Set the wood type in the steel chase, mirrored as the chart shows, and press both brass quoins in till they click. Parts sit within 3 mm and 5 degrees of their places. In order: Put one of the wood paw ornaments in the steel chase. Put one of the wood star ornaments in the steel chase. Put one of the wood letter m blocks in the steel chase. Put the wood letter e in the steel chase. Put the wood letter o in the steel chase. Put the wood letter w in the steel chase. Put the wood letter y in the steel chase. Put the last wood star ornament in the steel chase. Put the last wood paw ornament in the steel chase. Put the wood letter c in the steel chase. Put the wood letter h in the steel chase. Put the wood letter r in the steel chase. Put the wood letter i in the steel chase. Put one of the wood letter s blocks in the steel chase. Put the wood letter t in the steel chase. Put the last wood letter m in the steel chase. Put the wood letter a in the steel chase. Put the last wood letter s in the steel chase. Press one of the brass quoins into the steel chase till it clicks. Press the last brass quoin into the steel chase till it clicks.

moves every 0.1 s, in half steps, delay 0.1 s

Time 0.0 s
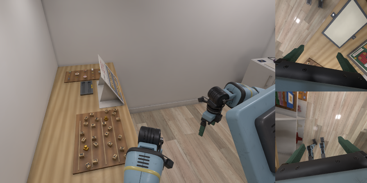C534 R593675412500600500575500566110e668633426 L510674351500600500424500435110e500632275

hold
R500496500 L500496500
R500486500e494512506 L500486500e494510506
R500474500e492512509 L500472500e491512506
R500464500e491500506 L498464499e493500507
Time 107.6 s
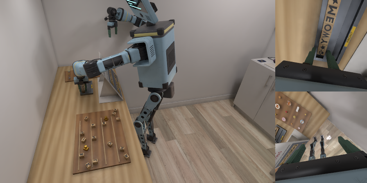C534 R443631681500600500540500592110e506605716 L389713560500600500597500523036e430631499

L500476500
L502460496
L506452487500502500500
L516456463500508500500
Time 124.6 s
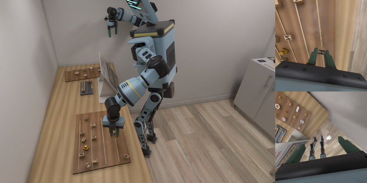C534 R443631681500600500540500592110e506605716 L464700430500600500600500490024e525603455

L427502600502492501500e453494491
L427502600502492501500e447500490
L429500601500494500500e443506490
L427500600500494500500e435512491
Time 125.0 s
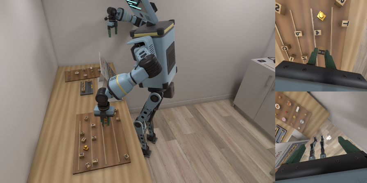C534 R443631681500600500540500592110e506605716 L448700453500600500600500495024e513603453

L427500600502494501500e430518493
L428502603502494501500e424522497
L430500599500492500500e418526500
L428500598500492500500e411530506
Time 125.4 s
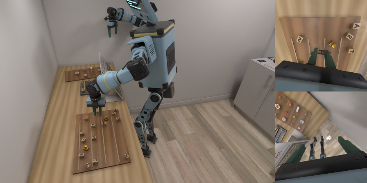C534 R443631681500600500540500592110e506605716 L432700475501600500600499501024e496608452

L426500602502494501500e407532513
L429502601502494501500
L429500601499494502500
L430498604499494502500
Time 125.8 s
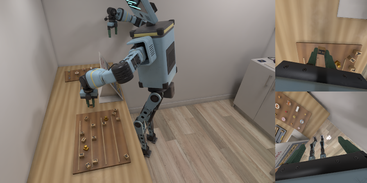C534 R443631681500600500540500592110e506605716 L416700498500600500600500505024e475615456

L437502607500494500500
L450502612500494500500
L462500615502492501500
L469500618502492501500e418522565
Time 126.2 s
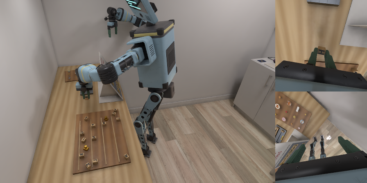C534 R443631681500600500540500592110e506605716 L405700523501600500599499511024e455622467

L470500621500494500500
L471500619499494502500
L473502620500494500500
L471500619502494501500
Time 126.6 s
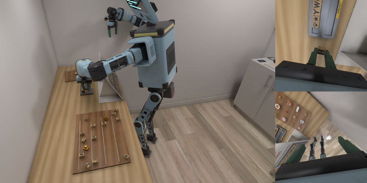C534 R443631681500600500540500592110e506605716 L399700550501600500599499516024e438627485

L471500619502494501500
L471504619499494502500e447512605
L475508621499494502500
L487514614502494501500
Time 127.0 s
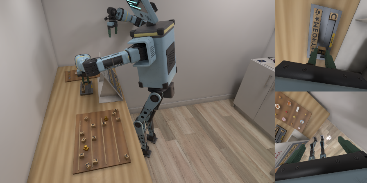C534 R443631681500600500540500592110e506605716 L393701577500600500598500521024e426630508

L501522598502494501500
L507520563
L507518532
L504520511
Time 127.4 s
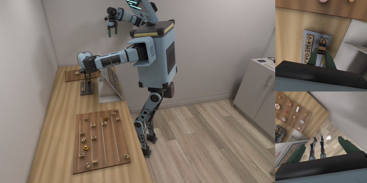C534 R443631681500600500540500592110e506605716 L394705592500600500597500523024e423634521

L501520503
L500512500
hold
hold
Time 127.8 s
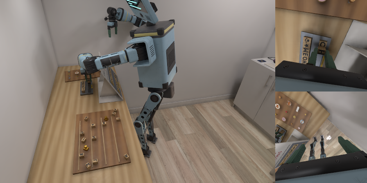C534 R443631681500600500540500592110e506605716 L394708593500600501597500523024e424635522

hold
L500506500
L499512502498498499500
L501516503
L501516503500500500500
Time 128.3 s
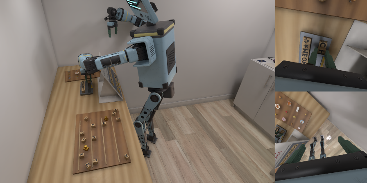C534 R443631681500600500540500592110e506605716 L394710593500600500597500524024e424636523

L499516502
L499512502
L499506502
L499502502
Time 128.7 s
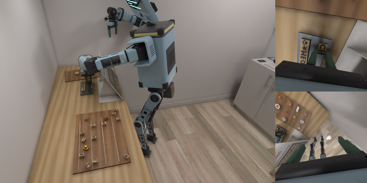C534 R443631681500600500540500592110e506605716 L394712593500600500597500524024e424637524

L499502502
hold
hold
L499502502500500500512
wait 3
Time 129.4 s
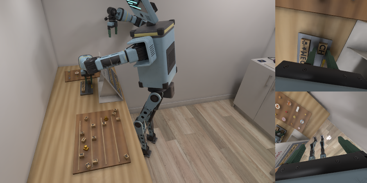C534 R443631681500600500540500592110e506605716 L394713593501600500597499524036e424637524

L500490500
L500474500
L498458495
L495450487500496500500
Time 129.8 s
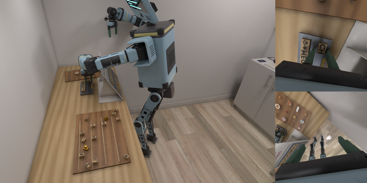C534 R443631681500600500540500592110e506605716 L394709593500600500597500524036e424635523

L494456462500488500500
L493474428500480500500
L500492400500474500500
L514498384500470500500e532484398
